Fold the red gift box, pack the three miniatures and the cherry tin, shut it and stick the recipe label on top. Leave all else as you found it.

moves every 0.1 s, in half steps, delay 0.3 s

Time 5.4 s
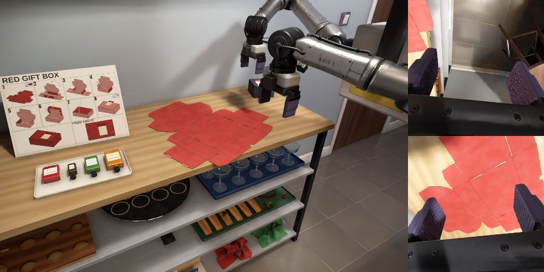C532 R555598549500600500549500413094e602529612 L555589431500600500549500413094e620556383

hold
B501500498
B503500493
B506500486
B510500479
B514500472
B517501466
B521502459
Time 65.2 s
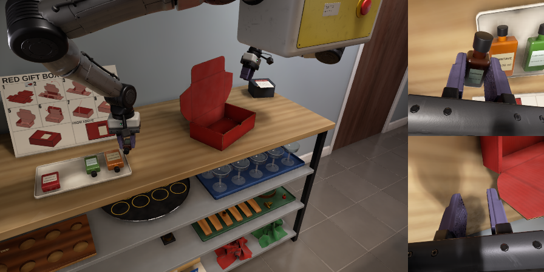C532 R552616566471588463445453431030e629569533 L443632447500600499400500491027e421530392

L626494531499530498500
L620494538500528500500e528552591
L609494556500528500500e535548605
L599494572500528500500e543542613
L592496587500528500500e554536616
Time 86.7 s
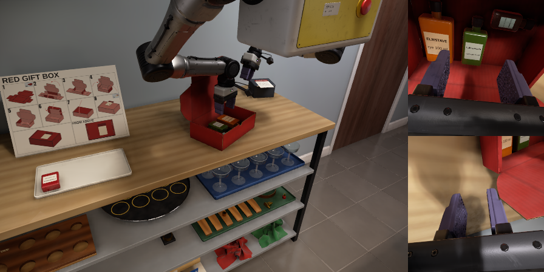C532 R552616566471588463445453431030e629569533 L524631510500600501435501424066e463565458

L437498391500506500500e434480408
L432500395498508501500e437472406
L428502401498508501500e443466403
L420504407500508500500e446456402
L413506415500510500500e451448402
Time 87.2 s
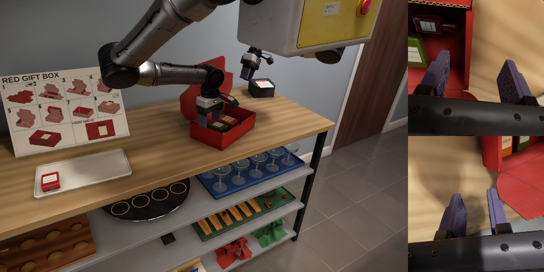C532 R552616566471588463445453431030e629569533 L505629477500600501429501429066e439559430

L402506429498510501500e457440410
L393506443498508501500e463436418
L385504455500508500500e469434426
L383504461500510500500
L383504463500510500500
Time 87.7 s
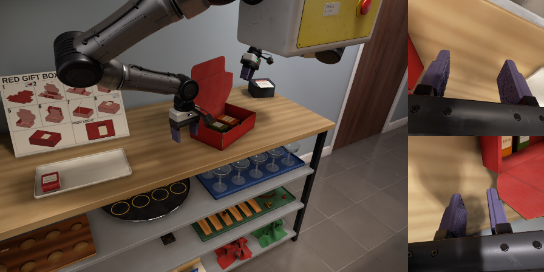C532 R552616566471588463445453431030e629569532 L481630454500600500424500436066e426544404

L383506463500508500500
L382504461500508500500
L382504461500510500500
L380504462500510500500
L382504461498508501500e498472481
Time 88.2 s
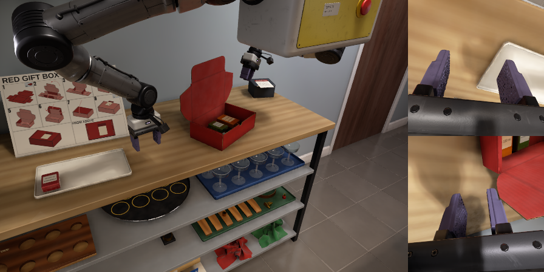C532 R552616566471588463445453431030e629569533 L452632444500600500419500442066e422532390

L382504461498508501500e498478487
L382504461501510502500e498484492
L383506461501510502500e500494496
L383506463500510500500e500504504
L392514465500508500500e499516516
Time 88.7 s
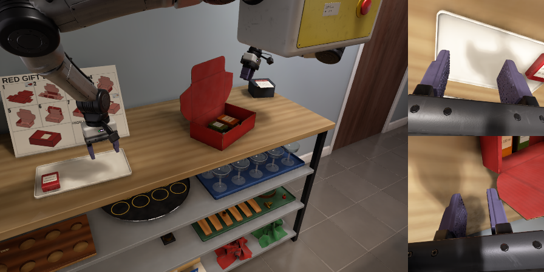C532 R552616566471588463445453431030e629569533 L420633434501600500414500448066e422523382

L404524471501506502500
L421540474
L439550480500504500500
L469534491
L492512497
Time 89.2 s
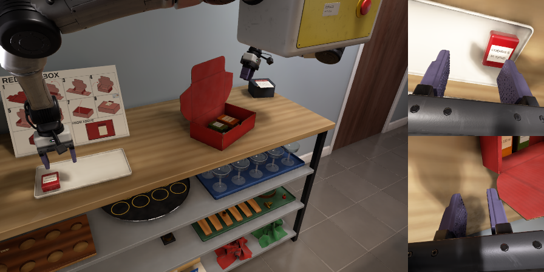C532 R552616566471588463445453431030e629569533 L387637423500600501411500455066e422529387

L499502498498500501500
L502502499
hold
hold
hold
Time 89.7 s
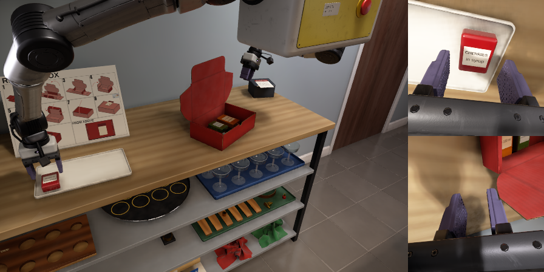C532 R552616566471588463445453431030e629569533 L381643421500600500410500456066e423534390

L496520506
L494540510
L498546510
L497540504
L498524501
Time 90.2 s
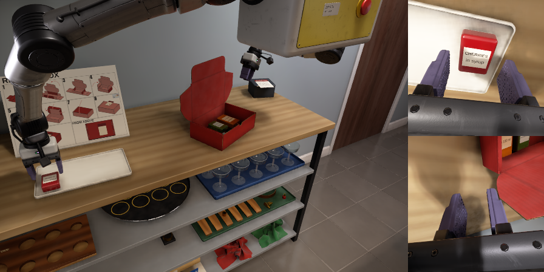C532 R552616566471588463445453431030e629569533 L380646421500600500410500456066e424538394

L500508500
hold
hold
L500502500500500500477
L498504501
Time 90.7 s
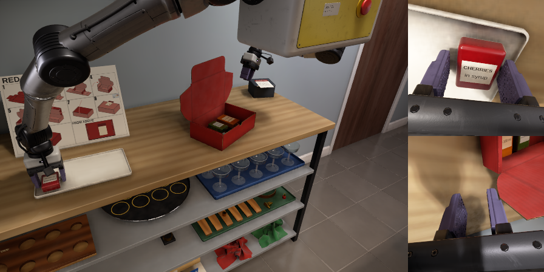C532 R552616566471588463445453431030e629569533 L380653422500600500410500456066e426544398

hold
L501502502
hold
L500500500
L500492500
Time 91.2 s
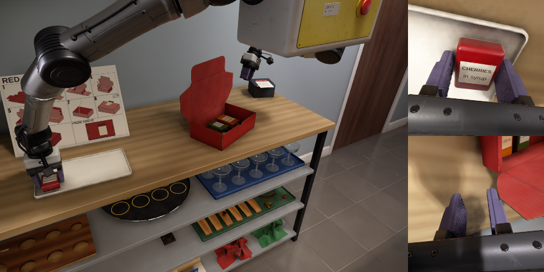C532 R552616566471588463445453431030e629569533 L380653422500600500410500456052e427545398

L503478501
L509446500
L522422500e472414451
L550422507500498500500
L579440517500496500500
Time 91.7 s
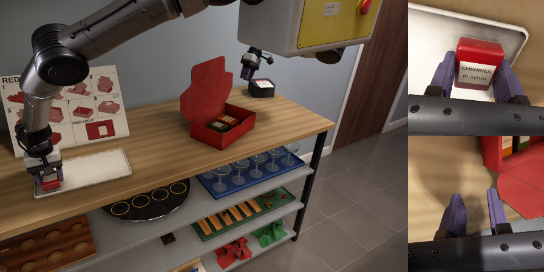C532 R552616566471588463445453431030e629569533 L380650423500600500410500456051e424539394

L603462526499494498500
L616480533501492497500
L623490539501490497500
L626494541499488498500
L625496542500490500500
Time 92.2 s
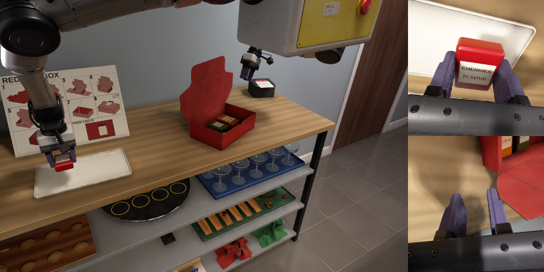C532 R552616566471588463445453431030e629569533 L399634427500600500412500453051e422522382

L625496542500490500500e498516523
L624496541500488500500e498522532
L622494541500488500500
L624496541501490497500
L624496541501490497500
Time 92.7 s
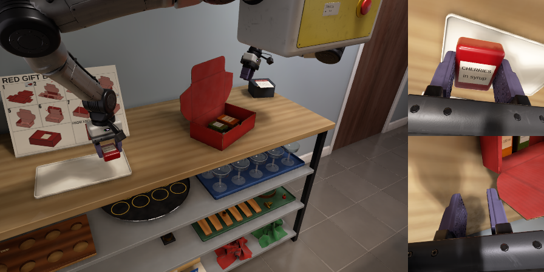C532 R552616566471588463445453431030e629569533 L433632438499600500417499445051e422526386

L624496541500488500500e511554564
L624494541500488500500
L619494545499490498500
L616496548499490498500
L610494563500490500500e540564592
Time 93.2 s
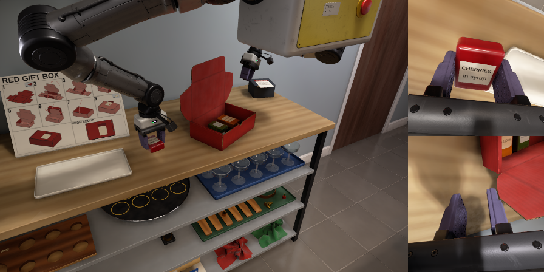C532 R552616566471588463445453431030e629569533 L467631449500600500423500436051e424540401

L601494576500490500500e547556602
L584496593500490500500e549546603
L573498602502490499500e555538600
L557500610502490499500e555528596
L542506615500490500500e556518589
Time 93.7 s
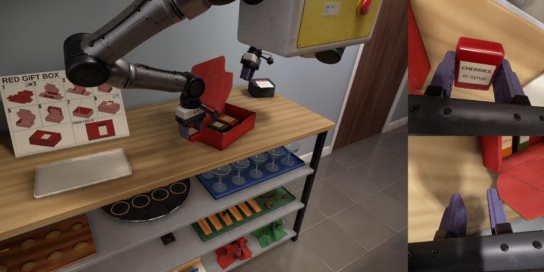C532 R552616566471588463445453431030e629569533 L494630464500600500429500430051e432554420

L527516611500492500500e555514578
L518530598502494499500e552514562
L508550567502494499500
L500566538
L494574516
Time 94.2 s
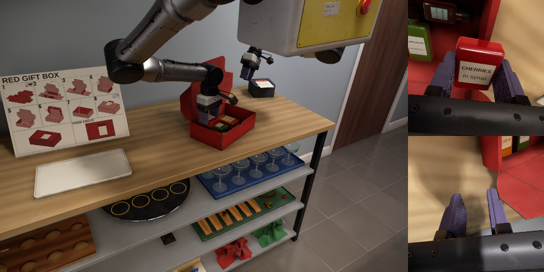C532 R552616567471588463445453431030e629569533 L509632497500600500436500423051e451562449

L492572506
L493554499
L496532497
L499516498e506502504
L498508501
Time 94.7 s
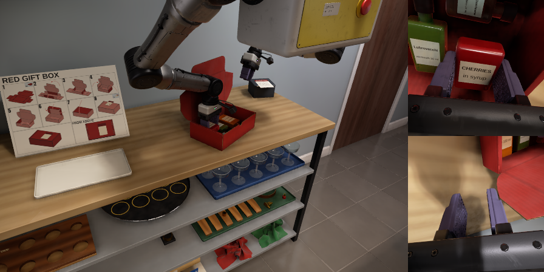C532 R552616566471588463445453431030e629569533 L509650505500600500438500422051e460569451

hold
hold
hold
L500502500498500501510
hold
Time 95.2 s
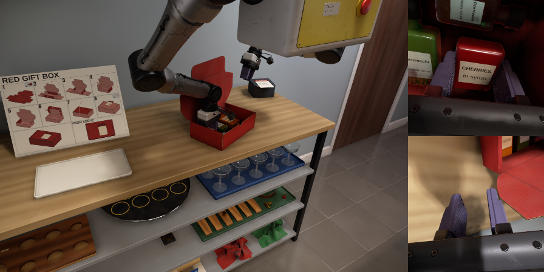C532 R552616566471588463445453431030e629569533 L509653505500600500438501422051e460569451

L502502499500500500500
L500500500
L500494500
L500482500
L501454497
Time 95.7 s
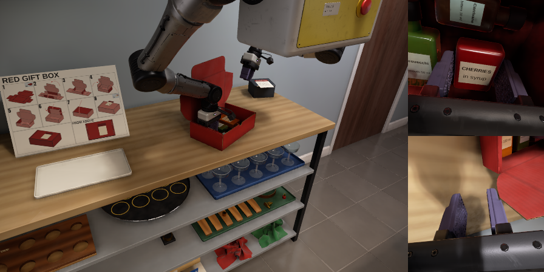C532 R552616566471588463445453431030e629569533 L509654504500600500438500422061e461569451

L505426496
L502418490502500499500e461468497
L496424482503500496500e457468489
L483440464506500495500e447474463
L470458448511500490500e440480435
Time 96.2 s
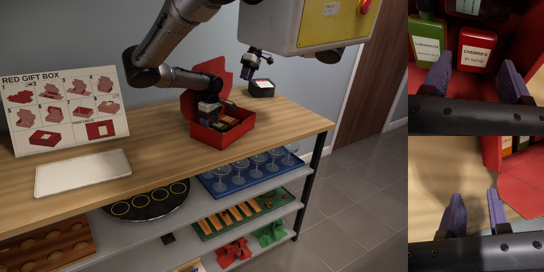C532 R552616566471588463445453431030e629569532 L510640503500600501438501422061e454564450

L459474433515500486500e435480411
L456484430516500488500e441478404
L471492454509500491500
L490498485503500496500
hold
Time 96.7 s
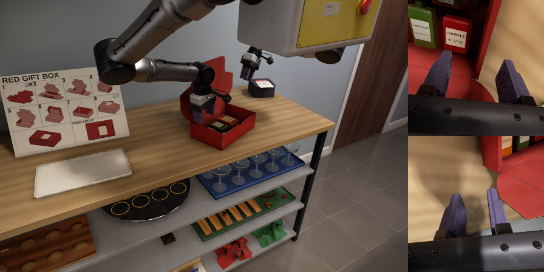C532 R552616566471588463445453431030e629569533 L501628489509599512438515423061e439558432

hold
hold
hold
R500500500500500500470 L477490475510500493460
L452480452519500484460
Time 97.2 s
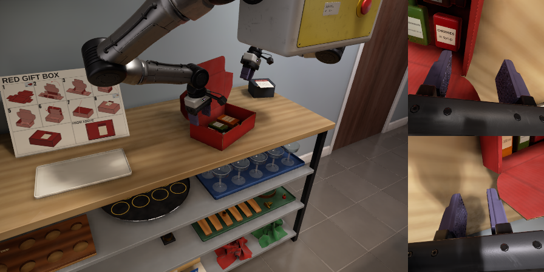C532 R552616566471588463445453431030e629569532 L500628487511599513439517423061e437557430

R494500496498498501500 L440476444522502481460
R489496501496494502500 L443470461522506481500
R481486507493486503500 L447460492523514478460
R469482504488480508500 L448452516523520478460e465432468
R459480502486480509500 L452450534521520479460e471436494
